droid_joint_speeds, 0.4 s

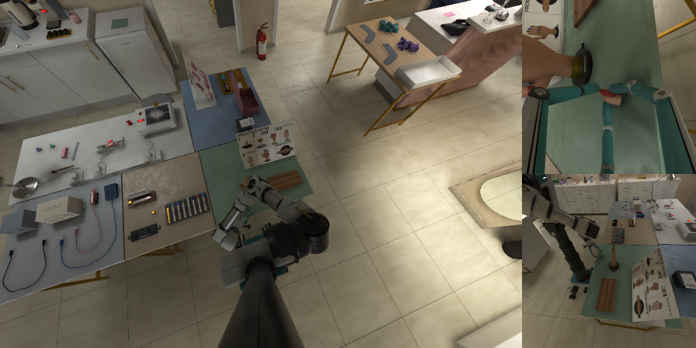R joints 53 -10 -128 88 -150 116 167, 318 -10 23, 66 -49 -57, -34 48 -81, 21, tips 0 -23 199, 12 0 199, -15 5 201. Torso joints 513. Base. Camera 30 -22 1235, 38 -13 -92, -34 -94 0

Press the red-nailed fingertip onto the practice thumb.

[-0.02, -0.06, -0.04, -0.05, 0.03, -0.01, 0.10, 0.97, 0.000, 0.000, 0.000, 0.000, 0.000, 0.000, 0.000, 0.000, 0.000, 0.001, 0.000, 0.000, 0.000]
